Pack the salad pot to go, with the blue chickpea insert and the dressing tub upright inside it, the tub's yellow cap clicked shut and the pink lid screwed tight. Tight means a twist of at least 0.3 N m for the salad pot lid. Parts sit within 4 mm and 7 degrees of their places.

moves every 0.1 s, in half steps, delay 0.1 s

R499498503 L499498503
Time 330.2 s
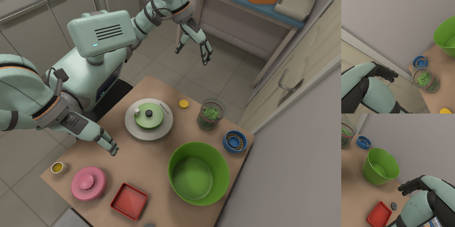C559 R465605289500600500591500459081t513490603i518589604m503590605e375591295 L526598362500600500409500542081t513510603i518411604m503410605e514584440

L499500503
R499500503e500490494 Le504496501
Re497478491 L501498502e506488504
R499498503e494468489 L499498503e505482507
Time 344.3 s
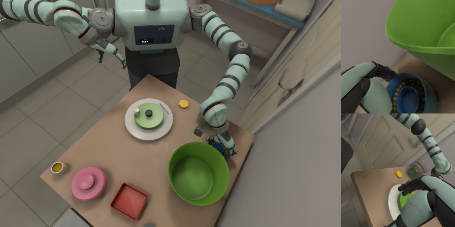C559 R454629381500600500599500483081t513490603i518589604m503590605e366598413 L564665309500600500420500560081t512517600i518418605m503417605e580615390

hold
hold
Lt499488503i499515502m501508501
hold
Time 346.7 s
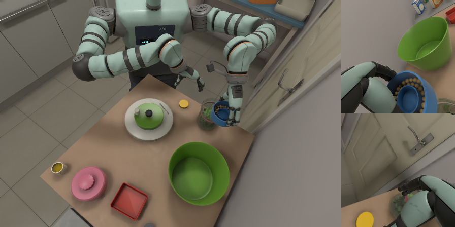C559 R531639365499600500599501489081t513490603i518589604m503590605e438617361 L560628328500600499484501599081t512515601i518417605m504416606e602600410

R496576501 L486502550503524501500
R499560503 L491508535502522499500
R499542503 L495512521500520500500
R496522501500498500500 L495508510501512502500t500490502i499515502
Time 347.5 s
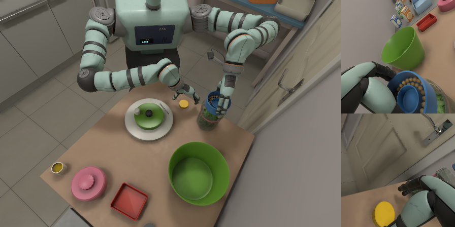C559 R531662364500600500600500491081t513490603i518589604m503590605e436632361 L556630341500600499511501599081t513514602i518416605m504416606e609602418

hold
R498496501 L497496503
L494496502
hold
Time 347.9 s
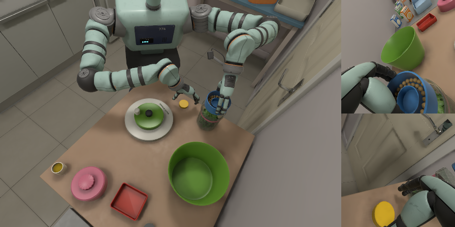C559 R531662364500600500600500491081t513490603i518589604m503590605e436632361 L556631341500600500511500599081t513516601i518417605m504417606e609602417

hold
hold
L498502501502500499500
L496510501504500501500
L496516501
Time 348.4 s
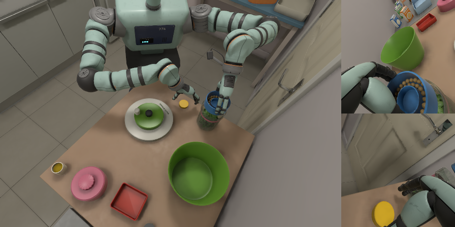C559 R531662364500600500600500491081t513490603i518589604m503590605e436632361 L556631341500600500511500599081t513516601i518417605m504417606e609603417

L498520501502500499500
L498522501
L497524503
L497518503
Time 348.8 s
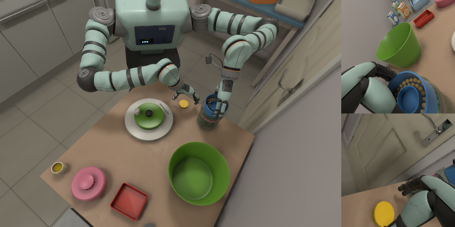C559 R531662364500600500600500491081t513490603i518589604m503590605e436632361 L555636341500600502511498599081t512516601i518417605m504417606e609605416

L499510503
L499504503
hold
R498498501
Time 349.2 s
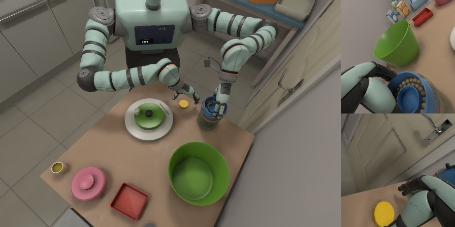C559 R531662364500600500600500491081t513490603i518589604m503590605e436632361 L555639341500600502511498599081t512515601i518417605m504417605e609606417

hold
L498496501500500500500
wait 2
Lt498492501
hold
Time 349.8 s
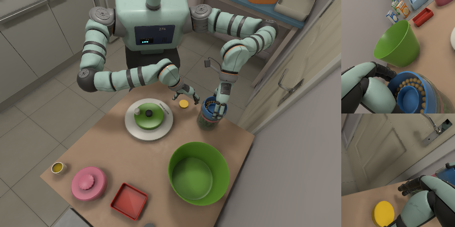C559 R531662364500600500600500491081t513490603i518589604m503590605e436632361 L555639341500600501511499599081t512515601i518417605m504417606e609606417

R497502503t500504501i500497501m500496500 Lt500494501i500510501m500504500
R497522503t500509501i500491501m500491500 L499498503t499499501i500502501m500501500
R497536503t500511501i500489501m500488500 Lt500501500i500499500m500499500
R498526501t500513500i500488500m500488500 Lt500501499i500499500m500498500
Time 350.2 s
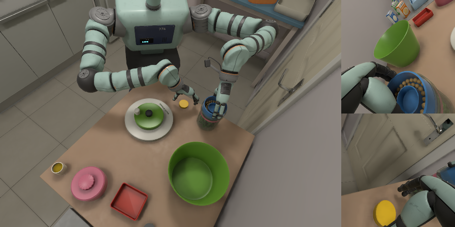C559 R531665364500600500600500491079t513494604i518585605m503586605e436633362 L555639341500600502511498599081t513516601i518417605m503417605e609606417

R498512501t500511500i500490500m500488500 Lt501500499i500498500m500497500
R499504503t500511500i500489500m500488500 Lt500502499i500498500m500497500
Rt500513500i500489500m500488500 Lt500505497i500491496m500490497
Rt500512500i500489500m500488500 Lt501509494i499483490m500485493
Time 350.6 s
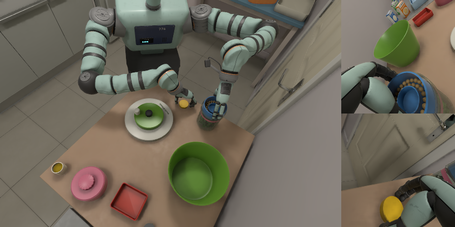C559 R531669364500600500600500491051t513508605i518571606m503571605e435636362 L555639341500600502511498599081t512519599i518413605m503414606e610606417

Rt500511500i500488500m500488500 Lt499511491i499480487m500481489
Rt500504499i500497499m500499499 Lt499508492i500483488m500483488
R496498501t501513497i500495498m500498498 Li500490490
Rt501521496i499491498m500497498 Li500495495
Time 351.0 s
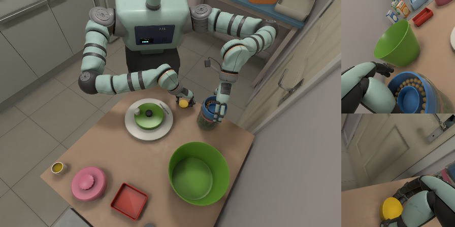C559 R531669364500600500600500491040t513511605i518563606m503563606e435636362 L555639341500600502511498599081t512530591i517395595m503395595e610606417

R498490501500504500500i499489498 L497492503500502500500t501500499
R499472503500514500500t501520496i499486497m501492498 L497482503500508500500
R499452503500522500500t501519496m501491498 L499472503500512500500t501500500
R499432503500526500500 L499462503498516501500
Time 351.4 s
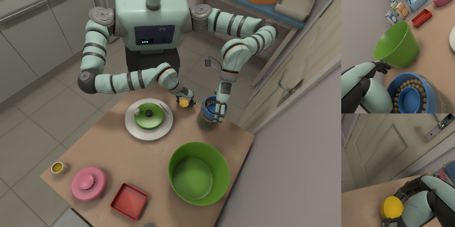C559 R531667364500600500599500486039t513514604i518565605m503565605e435634362 L555638341500600502513498599081t512531589i518390590m503390591e610606417

R493418498500530500500 L497456503498516501500
R476412487500530500500 L495454504497516499500
R457420475500530500500 L491458505499518498500
R434448460500530500500 L485470505500516500500
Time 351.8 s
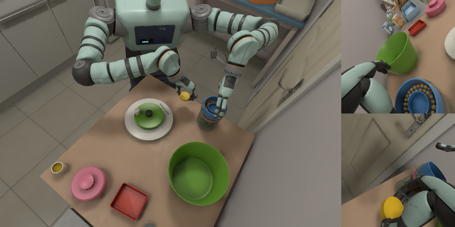C559 R529650363500600500594500465038t513513604i518564605m503565605e434620361 L555630341500600500525500597081t513531589i518390590m503390591e609604417

R418474449500530500500 L485482505498512501500
R411490443500530500500 L491492503
R412496445498530501500 L495496504500502500500
R412498445499530503500
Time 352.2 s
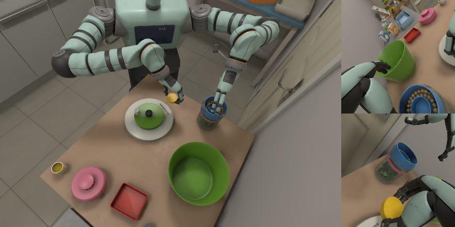C559 R513643352501600500583500444038t513513604i518564605m503565605e420614363 L553626342500600500534500594081t513531589i518390590m503390591e609603417

R412498445501530502500e439504520 L499496503
R412496445500530500500e442508521
R411498443500530500500
R411498443501530502500
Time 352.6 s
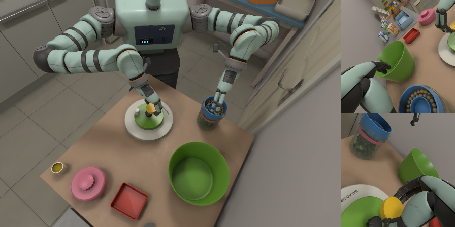C559 R493643339501600500568500427038t513513604i518564605m503565605e405614367 L553626342500600500534500594081t513531589i518390590m503390591e609603417

R412496445499530503500
R413498447498530501500
R414496444498530501500
R414496444499530503500
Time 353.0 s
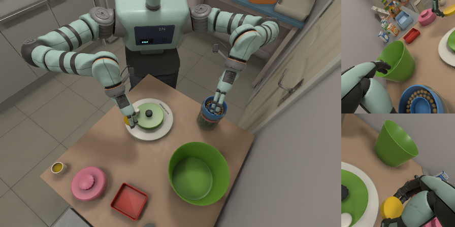C559 R474643325501600500550500413038t513513604i518564605m503565605e394613373 L553626342500600500534500594081t513531589i518390590m503390591e609603417

R414498444501530502500
R414498444500530500500
R412496445498530501500
R413496447498530501500
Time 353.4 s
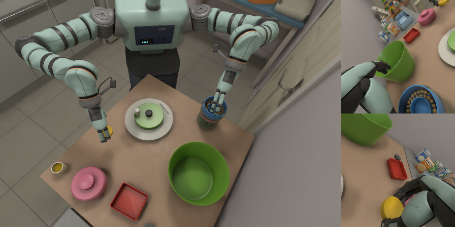C559 R455643312500600501528501404038t513513604i518564605m503565605e388613377 L553626342500600500534500594081t513531589i518390590m503390591e609603417

R414498446498530501500
R416498443498530501500
R414498444499532503500
R414500446499530503500
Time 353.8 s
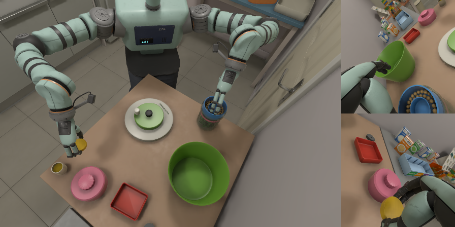C559 R436643299501600500506500400038t513513604i518564605m503565605e386613378 L553626342500600500534500594081t513531589i518390590m503390591e609603417

R421508448498530501500
R438528459498530501500
R459542474499530503500
R481544490499528503500
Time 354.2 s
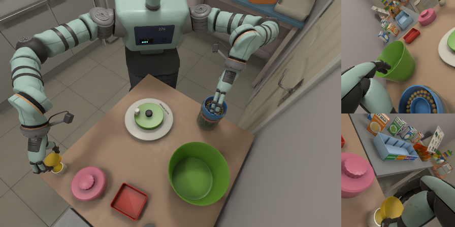C559 R418647287501600500482501402038t513513604i518564605m503565605e389615376 L553626342500600500534500594081t513531589i518390590m503390591e609603417

R497534499498522501500
R503518501498512501500
hold
hold
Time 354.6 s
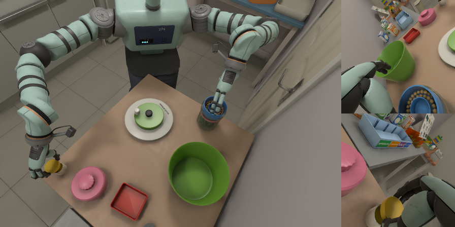C559 R416655285500600500467500406038t513513604i518564605m503565605e390618375 L553626342500600500534500594081t513531589i518390590m503390591e609603417

R501496504
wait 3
L503496503
hold
hold
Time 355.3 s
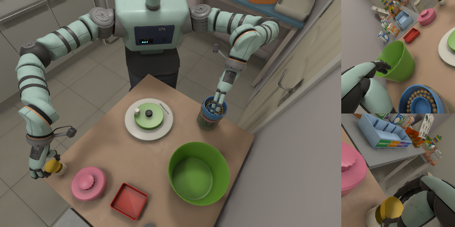C559 R416655285500600500467500406038t513513604i518564605m503565605e390618375 L553626342500600500534500594081t513531589i518390590m503390591e609603417

R501504504
R501512504501500502500t502528492i499482496m501490497
R501520504t502530491i499481496m501489497 L499498503
R501526502
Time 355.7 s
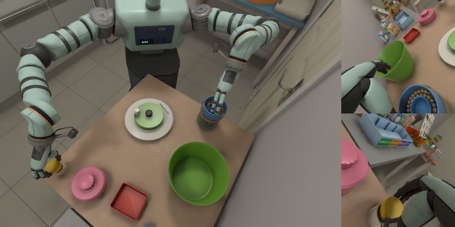C559 R416656285499600500467500406038t513514604i518564605m503565605e390619375 L553626342500600500534500594081t513531589i518390590m503390591e609603417

R501522502i499480495
R499516504
R499514504
R500514500 L500498500
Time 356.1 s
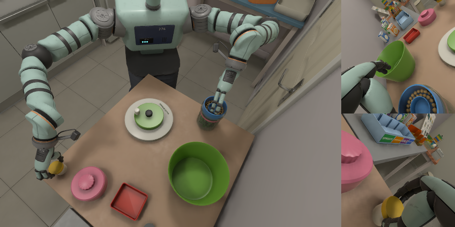C559 R416661286499600500467500406038t513514604i518564605m504565605e390621375 L553626342500600500534500594081t513531589i518390590m503390591e609603417

R500514500
R498516501
R499514503
R499512503
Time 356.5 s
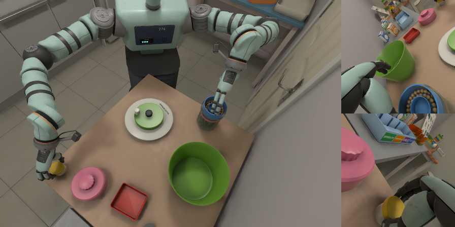C559 R416663285499600500467499406038t512513604i518563605m504564605e390621374 L553626342500600500534500594081t513531589i518390590m503390591e609603417

hold
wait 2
R499512503t504534489i499479495m500488497
R499514503t504535488i499478494
R499516503
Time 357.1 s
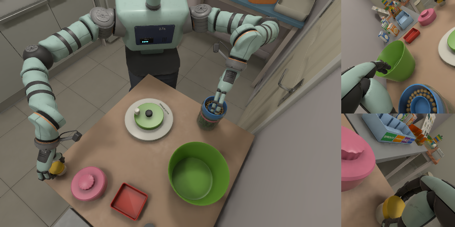C559 R416663285499600499467499406038t512514604i518563605m503564605e390622375 L553626342500600500534500594081t513531589i518390590m503390591e609603417

Rm501487497
R498516501
hold
Rt504532488i499478493m501486496
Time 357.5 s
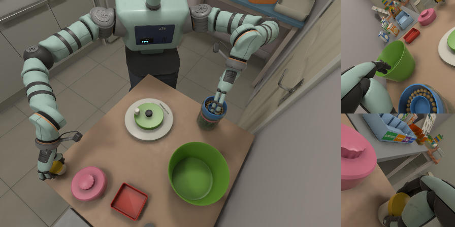C559 R416664285499600499467499406030t512518604i518560604m503562604e390622375 L553626342500600500534500594081t513531589i518390590m503390591e609603416

hold
hold
R497512503i500480494m501488497
R497514503
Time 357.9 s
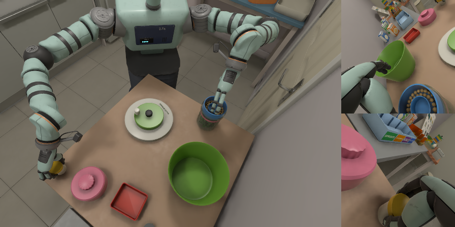C559 R416664285499600499467499406030t513518604i517559604m503561604e390622375 L553626342500600500534500594081t513531589i518390590m503390591e609603416

R499516503
R498518501
hold
hold
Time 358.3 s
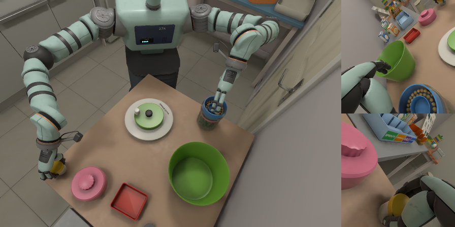C559 R416665285499600499467499406030t513518604i519558604m503561604e390623375 L553626342500600500534500594081t513531589i518390590m503390591e609603416

R498516501
R498518501
R496520501
R496522501
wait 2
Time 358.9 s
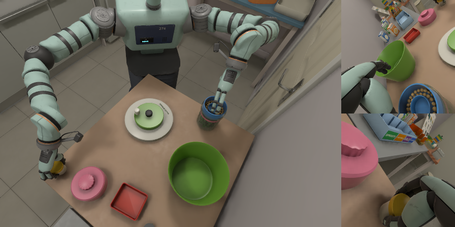C559 R417665285499600499467499406029t513518604i519558604m503561604e390623375 L554626342500600500534500594081t513531589i518390590m503390591e609603416

hold
R496510501t502518496i499490498m500494499e505496496
R496502501t500501500i500500501m500499500
R496500501t500499500i500501500m500501500
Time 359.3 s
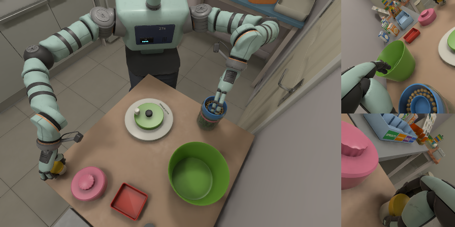C559 R417665285499600500467499406030t513517604i519559605m503562605e390622374 L553626342500600500534500594081t513531589i518390590m503390591e609603416

R496500501502498499500t500499500i500502500m500502500
Rt500499500m500502500
Rt500498500i500503500m500503500
R502494506t500491500i500509500m500508500
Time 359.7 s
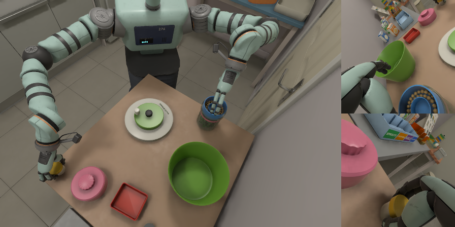C559 R416666285499600501468500405035t512515604i519561605m503564605e390622375 L553626342500600500534500594081t513531589i518390590m503390591e609603417

R501494504500498500500t500490500i499511500m500510500
Rm500507500
R501496502i499505500
R501490502t500499500
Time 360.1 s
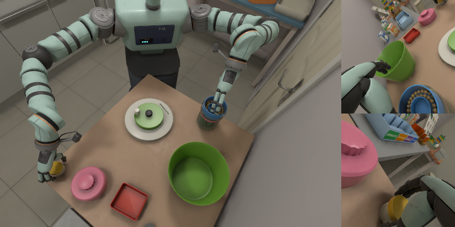C559 R416665285499600501469500405054t512506604i518571605m503573605e390621375 L553626342500600500534500594081t513531589i518390590m503390591e609603417

R501480504
R499466504
R499456503499498498500
R501460502
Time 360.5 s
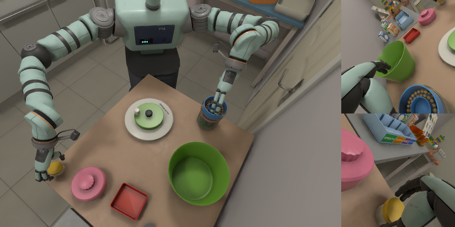C559 R416660285499600501469500405055t512505604i518573605m503573605e390620375 L553626342500600500534500594081t513531589i518390590m503390591e609603417

R501472502
R501484502
hold
hold
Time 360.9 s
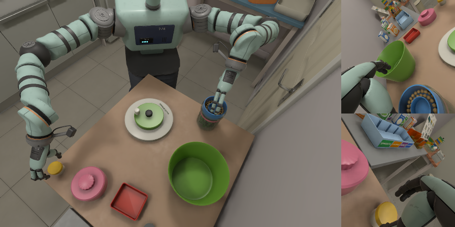C559 R416655285500600500469500405055t512505604i518573605m503573605e390618375 L553626342500600500534500594081t513531589i518390590m503390591e609603417

hold
hold
R501498504
hold
R501498504
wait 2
Rt500504500i500497500m501497500
Rt500510500i500491500m501492500
Rt500513500i500487500m500488500
Rt500512500i500488500m500488500
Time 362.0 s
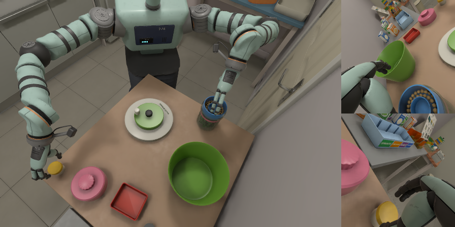C559 R416656285500600500469500405049t512509604i518570605m504570605e390618375 L553626342500600500534500594081t513531589i518390590m503390591e609603417

Rt500510500i500488500m500488500
Rt500509500i500488500m500489500
Rt500509500i500494500m500490500
Rt500508500i500495500m500495500
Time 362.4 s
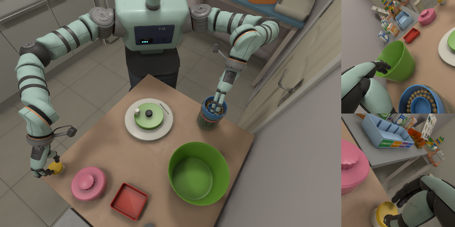C559 R416656285500600500469500405020t512522604i518554605m504556605e390618375 L553626342500600500534500594081t513531589i518390590m503390591e609603417

Rt500503500i500497500m500496500
Ri500499500m500499500
Rt501504499i500496499m500498500
Rt500502500i500499500m500499500
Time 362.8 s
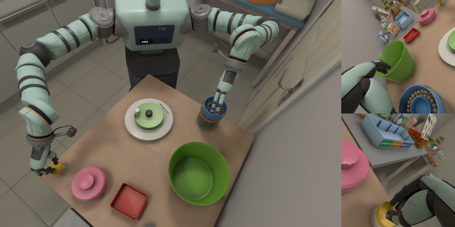C559 R416656285500600500469500405009t512528604i518549605m504549605e390618375 L553626342500600500534500594081t513531589i518390590m503390591e609603417

Rt500503499i500497499
R495502504t501507498i500495499m500497499
R489508504t500500501i500501500m500501500
R492510503t500498501m500501500
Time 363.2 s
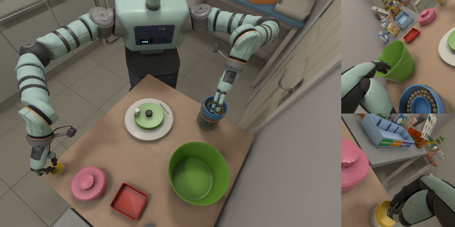C559 R415657286500600500469500405000t513533603i518545604m504547605e389618375 L553626342500600500534500594081t513531589i518390590m503390591e609603417

R499510503
R501508504
R501506504
R501504502
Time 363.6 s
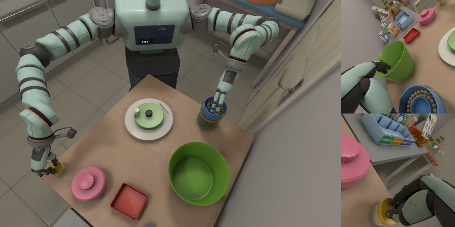C559 R415659286500600500469500405006t513530604i518548605m504549605e389619376 L553626342500600500534500594081t513531589i518390590m503390591e609603417

R501508502
R501512502
R501514502
hold
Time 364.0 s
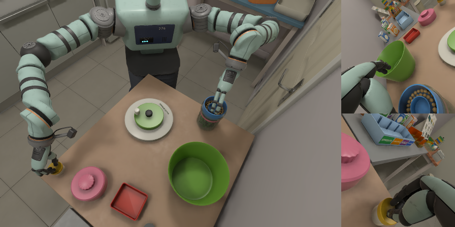C559 R415659286500600500469500405006t513531604i518549605m503549605e389619376 L553625342500600500534500594081t513531589i518390590m503390591e609603417

hold
R498518501
R498520501t500498501i501500501
R499522503m500500501
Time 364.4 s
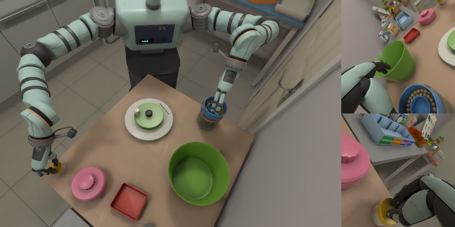C559 R415659286500600500469500405006t513530604i517548605m504549605e389620375 L553626342500600500534500594081t513531589i518390590m503390591e609603417

R499524503
R498528501
hold
R498530501
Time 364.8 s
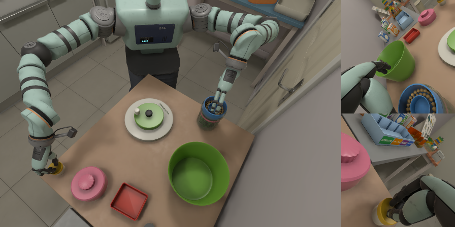C559 R415659286500600499469499405005t513531604i518548605m504549605e389620375 L553625343500600500534500594081t513531589i518390590m503390591e609603416

Ri500501500
hold
Rt500497500i500502500
R498526501t500494501i500504501m500502501
R498510501t500487500i500511500m500509500
R498492501502502499500t500479500i500519500m500515500
R498482501t501471499i499527499m500522500
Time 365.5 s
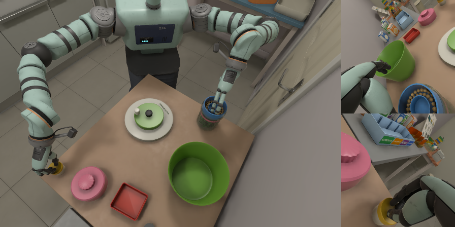C559 R415659286500600500469500405006t512530604i518548605m504549605e389620375 L553626342500600500534500594081t513531589i518390590m503390591e609603416

R499476504t500474498i499528498m500524499
R500478506498502501500t500484500i500517500m500518500
R500484506t500488501i500512501m500515500
R501490504t500490500i500507501m500514501
